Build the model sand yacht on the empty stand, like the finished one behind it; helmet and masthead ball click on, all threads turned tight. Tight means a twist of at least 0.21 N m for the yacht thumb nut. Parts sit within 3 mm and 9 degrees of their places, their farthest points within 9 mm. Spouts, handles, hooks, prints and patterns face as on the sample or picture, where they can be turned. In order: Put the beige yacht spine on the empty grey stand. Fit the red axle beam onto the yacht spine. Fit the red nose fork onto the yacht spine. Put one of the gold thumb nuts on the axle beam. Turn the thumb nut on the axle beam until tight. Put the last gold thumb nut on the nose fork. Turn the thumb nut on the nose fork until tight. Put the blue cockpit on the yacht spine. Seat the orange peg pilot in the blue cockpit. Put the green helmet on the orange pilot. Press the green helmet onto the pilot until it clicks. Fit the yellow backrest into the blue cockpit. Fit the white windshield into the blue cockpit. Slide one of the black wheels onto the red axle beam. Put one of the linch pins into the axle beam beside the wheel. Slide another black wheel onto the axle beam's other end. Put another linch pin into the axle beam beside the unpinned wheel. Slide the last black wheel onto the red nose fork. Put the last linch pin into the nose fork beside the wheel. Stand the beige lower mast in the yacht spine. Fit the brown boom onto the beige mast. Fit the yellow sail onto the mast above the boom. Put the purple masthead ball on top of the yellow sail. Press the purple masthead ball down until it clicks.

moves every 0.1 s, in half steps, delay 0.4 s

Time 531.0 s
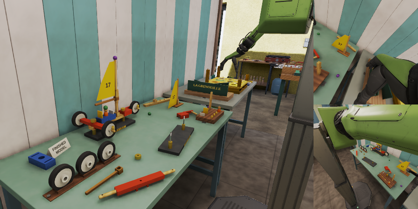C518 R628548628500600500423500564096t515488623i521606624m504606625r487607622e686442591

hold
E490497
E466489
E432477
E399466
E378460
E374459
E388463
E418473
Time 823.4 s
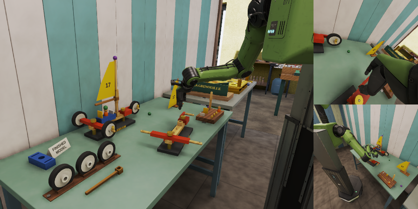C518 R529583523496599510495489599021t515522624i515572625m507543574r490540566e605529513

R480482549507536509500
R483486542507534509500
R487488537504528507500
R493490527504520505500
R495492518503514503500
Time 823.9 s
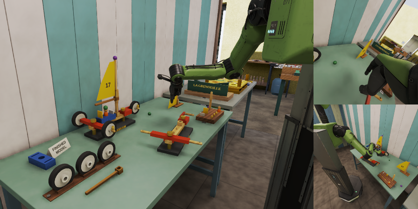C518 R522579537494598519529483594021t515522624i515572625m507543574r490540566e592531513

R498496509501508502500
hold
hold
hold
R500498500500500500500t500499501i500502501m499500501
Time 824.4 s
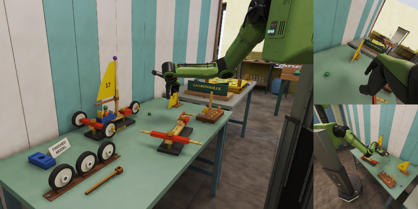C518 R519577545493597524549482586021t515522624i515572625m507543574r490540566e584530512

Rt500492502i501510502m499501512
Rt500480502i503520502m498513534
Rt500472499i507527499m498542547
Rt501475497i504521497m500554537
Ri506513497m502548516
Rm502527502
hold
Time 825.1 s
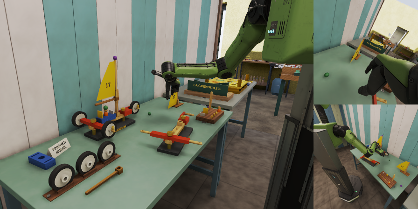C518 R519577545493597524549482585029t514517625i516579627m506543582r490540566e583530512

hold
hold
hold
hold
hold
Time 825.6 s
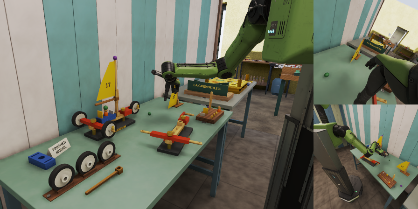C518 R519577545493597524549482585096t515488623i524605624m506604626r490540566e583530512

B503500505
B508500515
B514500529
B520501541
R495500497 B526501551
B530502559
B534502566
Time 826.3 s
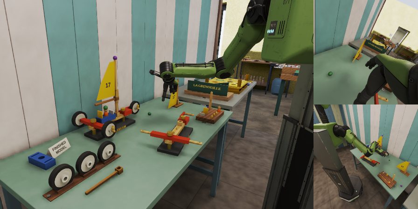C518 R514576542492597524547483587096t515488623i524605624m506606625r490540566e580530511

R500500498 B537502573
R498500496 B540503576
B540503580
B540503580
B539503577
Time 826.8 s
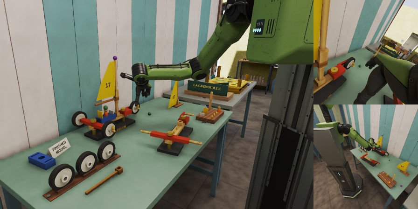C518 R473577515488597521528483594096t515488623i524605624m506606625r490540566e548530500

B538503574
B536503568
B532502561
R502498501 B527502552
B522501542
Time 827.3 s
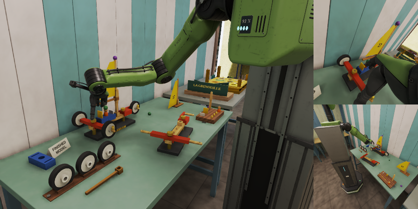C518 R428577465482597517499483598096t515488623i524605624m506606625r490540566e505531473

B516501531
R503500504 B510501520
hold
R503500504
hold
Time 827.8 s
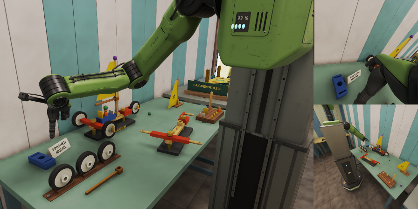C518 R407576424479597514480482596096t515488623i524605624m506606625r490540566e478530445

hold
hold
hold
R500500500
hold
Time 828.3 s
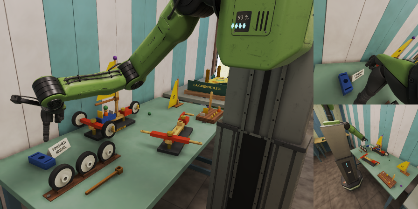C518 R405577420479597513478482596096t515488623i524605624m506606625r490540566e475530440

hold
hold
B500500500
hold
hold
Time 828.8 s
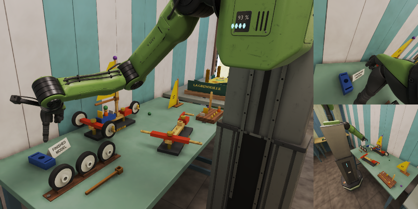C518 R405577420479597513478482596096t515488623i524605624m506606625r490540566e475530440

hold
R500504500
R500516500e500516500
R500532500e500534500
R501546498e500546500
R499550497e501548498
R501548498e501546498
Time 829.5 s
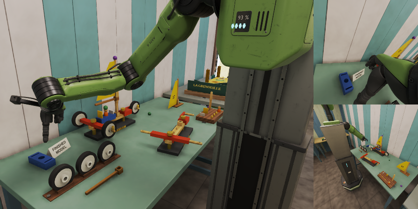C518 R405577420479597513478482596096t515488623i524605624m506606625r490540566e475530440

R501538498e499542502
R500522500e497528501
hold
hold
hold
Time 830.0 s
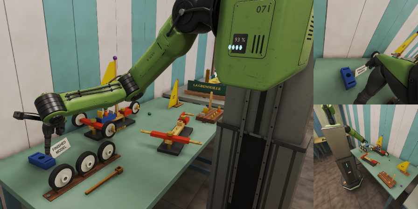C518 R405589420479597513478483596096t515488623i524605624m506606625r490540566e475541440

hold
hold
hold
hold
hold
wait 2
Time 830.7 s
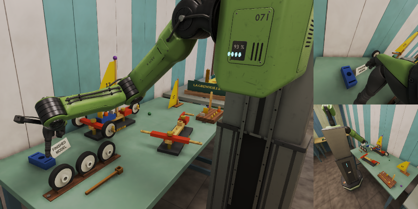C518 R405591420479597513478482596096t515488623i524605624m506606625r490540566e475545440

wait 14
R495500502499506502500t500508501i500493501m500496500
R487504507498512504500t500516501i500484501m500488500
R479506509497520505500i500485501m500488500
R475508514495526506500t499512500i500488500m500488500
R472510515495532506500i500495500m500489500
R473512517495534506500t500505500i500496500m500495500
R476514517495536506500m500495500
R480516517495536506500t500505500i500498500m500499500
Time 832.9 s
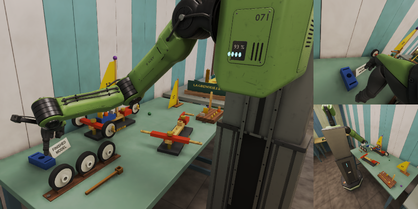C518 R402592421478597513486483598077t516502624i524591625m506596625r490540566e473545437

R485516512495536506500t500501500m500498500
R488518510495534506500t500499500
R492520507495532504500t500498500
R497522505496526503500
R501524503496518503500
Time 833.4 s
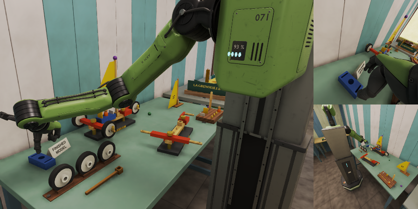C518 R396596425477596516518488598061t515510624i524585625m506586625r490540566e467544427

R502522501497512501500
hold
R501502498
hold
hold
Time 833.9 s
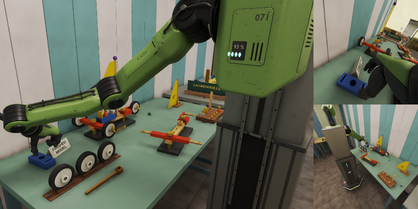C518 R394601427478596517543493590060t515509624i524584625m506585625r490540566e462542418

R500516500499500502500
R500532500496500503500
R500546500495498502500
R500548500495498502500
R502540501495500502500
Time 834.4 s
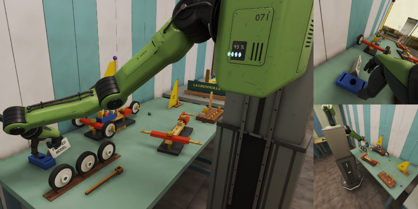C518 R394603427479596517545494589060t515509624i524584625m506585625r490540566e461542417

R500528500496500503500
R500514500
hold
R500500500
hold
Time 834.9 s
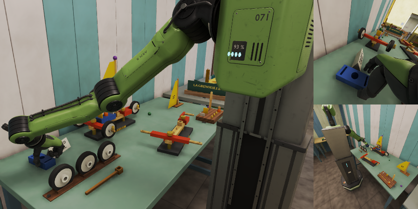C518 R394613427477596513545499589060t515509624i524584625m506585625r490540566e461543413

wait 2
Rt500505500i500495500m500495500
hold
Rt500505500i500495500m500495500
Rt500502500i500499500m500499500
Rt500510499i499495500m500495499r500500499
Rt500503500i500498500m500498500r500501500
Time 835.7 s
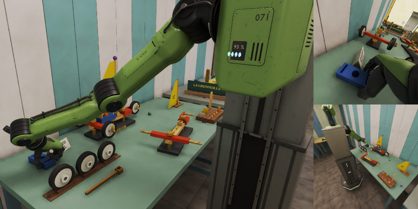C518 R394615427476596512544500590059t515510624i524583625m506584625r490540566e461543413

Rt501511499i499493499m500493499r500501498
Rt500497500i500501500m501500500r500500501
Rt500498500i501500500m500499500
Rt500508499i500496500m500497500r500499500
Rt501519497i499490499m500491498r500500497
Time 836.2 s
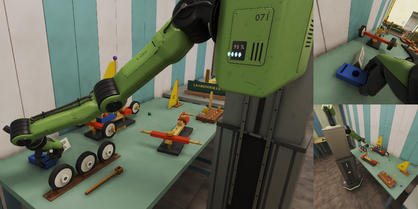C518 R394615427476596512544500590043t515519624i524576625m506577625r490540565e461543413

Rt502526494i498487498m500488497
Rm500488496r500500497
Rt502525493i499486497m499486496r500500497
hold
Rr500500497
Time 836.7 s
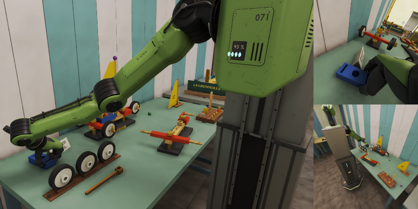C518 R394615427476596512544500590039t515521624i524575626m506575625r490540564e461543413

Rm500487496r500501497
R500496500
R500486500503500499500
R498474499504498500500r500501498
R496466498504494500500
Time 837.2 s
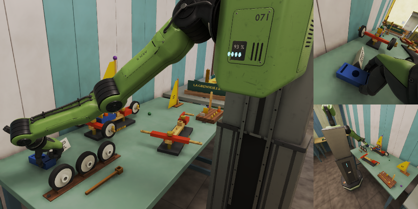C518 R394615427476596512544500590038t515521624i524574625m506574625r490540560e461543413

R496462498505488503500
R498460495506480505500r500501499
R501458489506474505500
R508460484505470503500
R516462482505468503500
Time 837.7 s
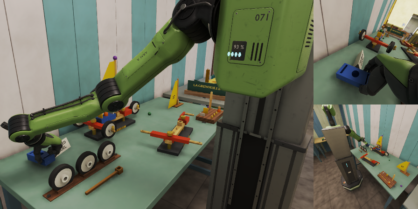C518 R393610427476596514542498591038t515521624i524574625m506574625r490542556e462543415

R524464476505466503500
R533464472505464503500
R541466469504464500500
R547468466504464500500
R554470465504462497500
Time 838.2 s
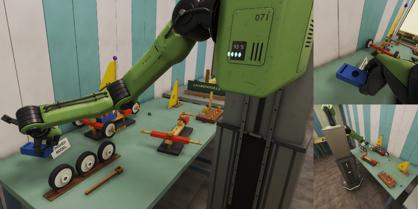C518 R395600424469594512520494598038t515521624i524574625m506574625r490543556e469546427

R562470464504462497500
R568470465502462496500
R575472465503462495500
R578472467501462494500
R584470469501462494500
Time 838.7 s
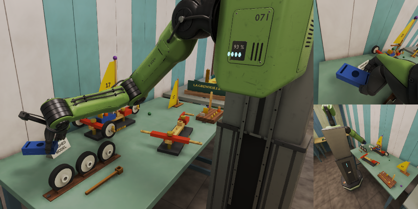C518 R407591415466594505483489598038t515521624i524574625m506574625r490543556e477546441

R590470470500462491500
R588470474500464491500
R581472479499468493500
R566476482499474493500
R549482488499482493500
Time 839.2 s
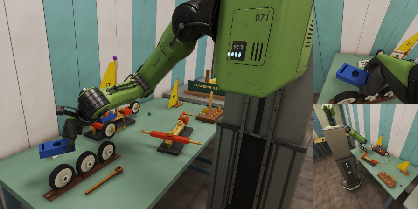C518 R428583406471595495450489586038t515521624i524574625m506574625r490543556e484542453

R531490493500488496500
R513496496
hold
hold
hold
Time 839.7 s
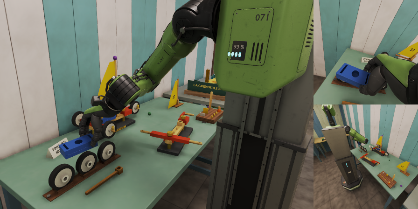C518 R445577402478597489431493572038t515521624i524574625m506574625r490543556e489538461

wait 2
B495500499
B485500497
B473500495
B463500493
B454500491
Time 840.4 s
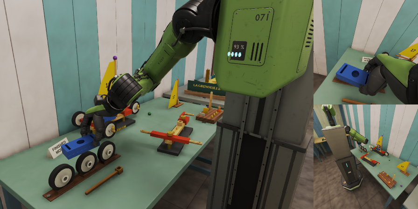C518 R447576402479597488429493570038t515521624i524574625m506574625r490543556e490538462

B446501489
B439501488
B435501489
B433501489
B431501487
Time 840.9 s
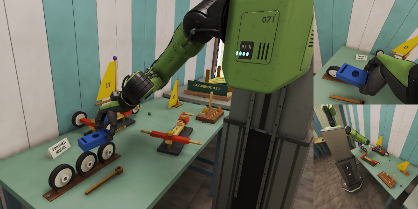C518 R456576412479597489431493572038t515521624i524574625m506574625r490543556e501538474

B432501488
B434501489
B439500489
B445500490
B453500490
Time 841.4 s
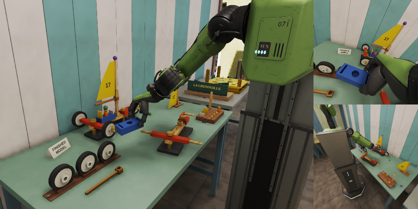C518 R483576445479597490434493575038t515521624i524574625m506574625r490543556e529538502

B462500491
B472500494
B483500496
B493500497
B499500490
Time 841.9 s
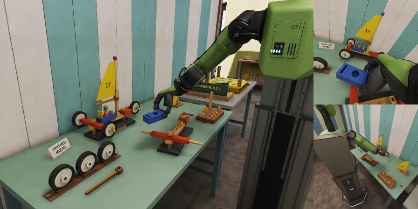C518 R507576471478597491437493578038t515521624i524574625m506574625r490543556e555538526

B501500474
R502500501 B501500456
B500500442
R503500503 B500500434
B500500430
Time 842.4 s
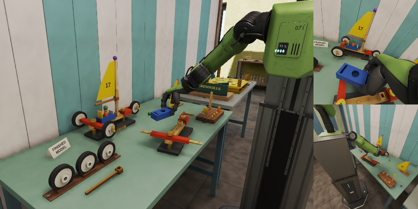C518 R513576478478597491439493579038t515521624i524574625m506574625r490543556e563538532

R500498500 B500500432
R500498500 B500500438
B500500449
B500500463
R498498498 B500500481
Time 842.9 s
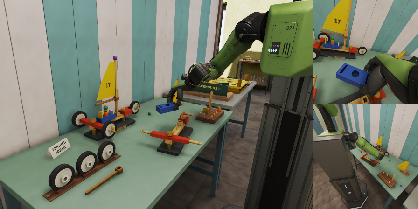C518 R520576499477597495454493589038t515521624i524574625m506574625r490543556e581537545

hold
hold
R498500498
Rt503526493m499487497
hold
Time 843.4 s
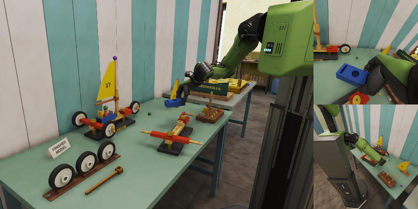C518 R532576519476597500472493596038t515521624i524574625m506574625r490543556e598537551

hold
R498504492498494500500
R496508484496486498500
R494512474494478498500
R491516466494470496500
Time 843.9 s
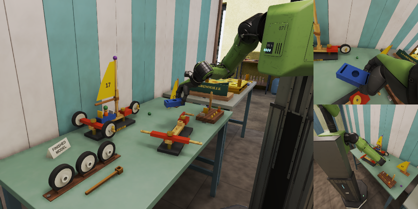C518 R531576519476597500472493596038t515521624i524574625m506574625r490543556e597538551

R489518462494466496500
R489518458494462498500
R493518456494462500500
R495518456494462500500
R495518456494462502500
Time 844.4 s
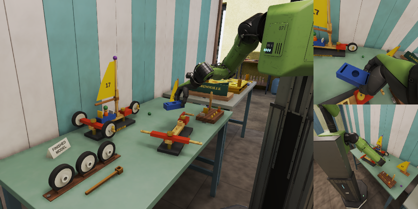C518 R530579514479597493457497590038t516521624i524574625m506574625r490543556e599538550

R495518456494460504500
R495518456496460504500
R497520458496462504500
R497524462496466506500
R500526468496470506500
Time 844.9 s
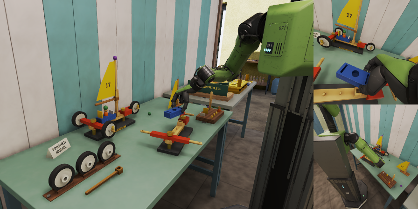C518 R528584502484597481429502570038t516521624i524574625m506574625r490543556e604540549

R500528476496480504500
R502528486498488502500t501526493
R502516492
R502506498500498500500
hold
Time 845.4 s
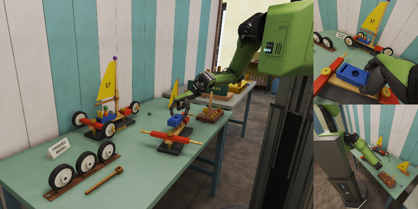C518 R527589492487596474411501546038t516521624i524574625m506574625r490543556e610543545

hold
hold
R496502498
R494506496
R492508494
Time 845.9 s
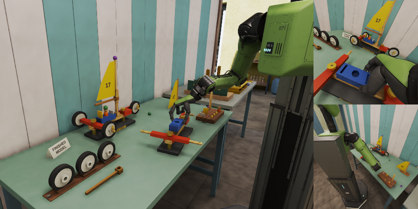C518 R527594490489595472408500538038t515521624i524574625m506574625r490543556e613545543

R494508496
R498508498
R500508500
R500508500
R500510500500500498500
R500510500
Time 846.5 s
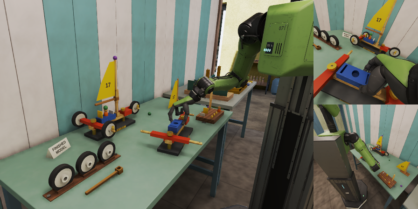C518 R526595489488595472408500538038t515521624i524574625m506574625r490543556e613548540

R500510500
R500510500
hold
R500506500
hold
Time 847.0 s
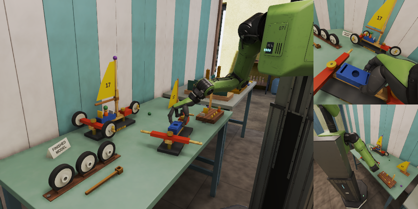C518 R526597489489595472408500538038t515521624i524574625m506574625r490543556e614549539

hold
hold
R500504498502500498500
R500504498504500496500
hold
R500506500
